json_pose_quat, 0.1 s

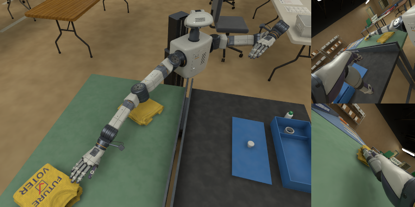R 348 -1020 803, 15 -46 -88, 28 -83 48, 30, tips 55 104 74, 27 144 96, 4 154 102, -17 145 98, -40 121 88. L 450 121 1072, -1 -39 -92, 3 92 -39, 96, tips 15 12 123, 21 -104 125, 4 -107 126, -12 -107 122, -28 -105 102. Camera 906 -1057 1769, -54 44 -71, 64 77 0
{"right": {"position": [0.348, -1.020, 0.803], "rotation": [0.245, 0.956, 0.155, 0.040], "gripper": 0.030, "thumb": [0.055, 0.104, 0.074], "index": [0.027, 0.144, 0.096], "middle": [0.004, 0.154, 0.102], "ring": [-0.017, 0.145, 0.098], "little": [-0.040, 0.121, 0.088]}, "left": {"position": [0.450, 0.121, 1.072], "rotation": [0.001, -0.015, -0.980, 0.198], "gripper": 0.096, "thumb": [0.015, 0.012, 0.123], "index": [0.021, -0.104, 0.125], "middle": [0.004, -0.107, 0.126], "ring": [-0.012, -0.107, 0.122], "little": [-0.028, -0.105, 0.102]}}

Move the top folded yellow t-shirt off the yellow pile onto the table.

{"right": {"position": [0.349, -1.020, 0.800], "gripper": 0.031, "little": [-0.040, 0.123, 0.085]}, "left": {"index": [0.021, -0.106, 0.124], "little": [-0.028, -0.104, 0.102]}}
